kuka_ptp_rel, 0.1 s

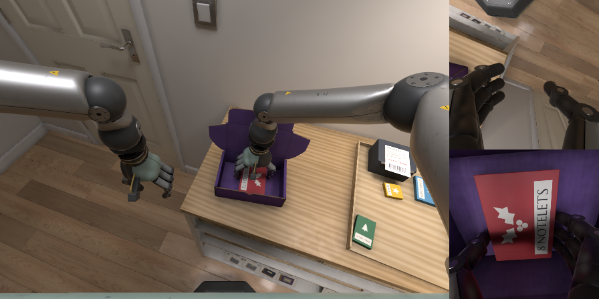R joints 85 20 -115 84 -62 -1 75, 536 -102 824, -1 2 -100, 17 98 2, 90, tips 0 -58 145, 23 51 147, 0 50 147, -23 50 147. L joints 110 42 -123 127 -66 1 80, 415 201 955, 0 -1 -100, 0 100 -1, 56, tips 0 38 145, 23 -36 147, 0 -36 147, -23 -36 147. Torso joints 788. Base. Head 0 53. Camera 130 1 1507, 60 0 -80, 0 -100 0

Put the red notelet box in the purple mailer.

R: GRIP(107.3)
R: SET_thumb({thumb_x 0.0, thumb_y -1.5, thumb_z 0.1})
R: SET_index({index_x 0.0, index_y 4.0, index_z 0.1})
R: SET_middle({middle_x 0.0, middle_y 3.0, middle_z 0.1})
R: SET_ring({ring_x 0.0, ring_y 3.9, ring_z 0.1})
L: GRIP(55.9)
